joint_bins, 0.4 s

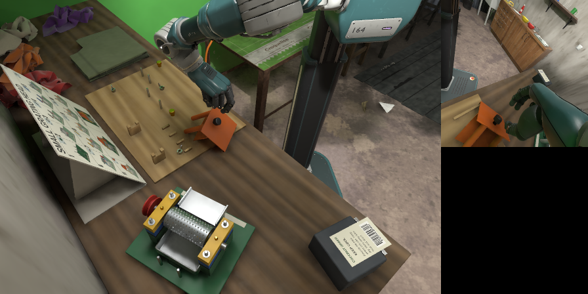R joints 112 25 108 122 72 92 -20, 183 -408 958, 2 0 -100, 47 88 1, 31, tips 15 23 125, 24 69 125, 6 69 125, -10 40 66, -21 40 59. Torso joints 719. Base. Camera 837 -440 1556, -64 4 -77, 8 100 -2

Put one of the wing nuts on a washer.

114 184 123 131 115 108 64 73 128 131 129 128 128 128 128 128 128 128 128 129 128 128 128 128 128 128 128
